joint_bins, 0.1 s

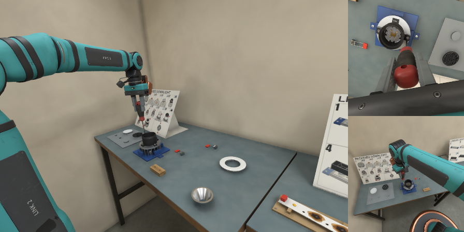R joints -36 -10 103 -1 88 3, 459 283 224, -1 -2 -100, -55 84 -1, 31. Camera 176 -485 399, 51 81 -28, 83 -55 -11

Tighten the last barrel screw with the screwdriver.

128 128 128 127 129 88 50
